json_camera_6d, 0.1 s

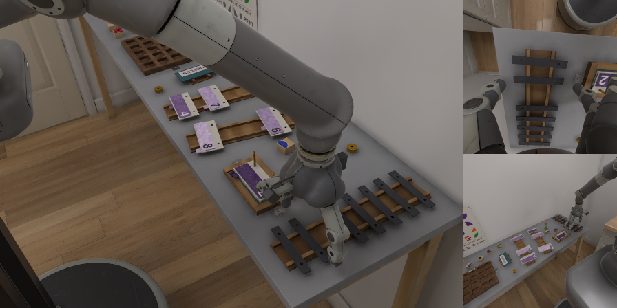R 147 135 847, 5 74 67, -48 -57 67, 135, tips 0 -80 176, 30 125 157, 0 78 179, -30 122 159. Camera 723, -7 -75 -66
{"arm": {"position": [0.147, 0.135, 0.847], "rotation": [-0.873, 0.359, -0.330, -0.484, -0.565, 0.668], "gripper": 0.135, "thumb": [0.000, -0.080, 0.176], "index": [0.030, 0.125, 0.157], "middle": [0.000, 0.078, 0.179], "ring": [-0.030, 0.122, 0.159]}}

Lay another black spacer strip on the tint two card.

{"arm": {"position": [0.147, 0.136, 0.849], "rotation": [-0.873, 0.361, -0.328, -0.484, -0.561, 0.671], "gripper": 0.135, "thumb": [0.000, -0.080, 0.176], "index": [0.030, 0.125, 0.158], "middle": [0.000, 0.078, 0.178], "ring": [-0.030, 0.126, 0.156]}}
